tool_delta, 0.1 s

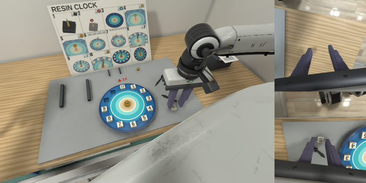R 145 425 273, 0 100 0, -99 0 -13, 32. L -498 345 127, 0 100 0, -82 0 -57, 50. Base. Head -32 52. Camera 472, 0 79 62, 100 0 0

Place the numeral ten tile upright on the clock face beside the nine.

R500500508500500500500 L500500500 B500500500
